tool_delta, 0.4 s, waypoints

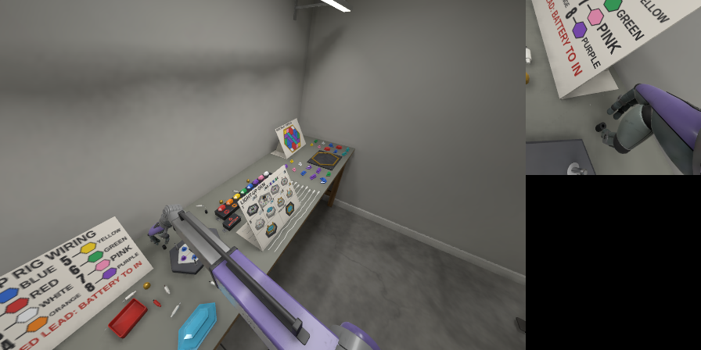R -507 782 530, 0 100 0, -100 0 2, 27, tips 15 26 122, 24 69 123, 6 69 123, -8 31 78, -18 32 70. Base. Camera 1703, 0 57 82, 100 0 0

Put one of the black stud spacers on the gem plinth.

R497502539499499499501i500500500m500499500r500500499l500500500 B500500500
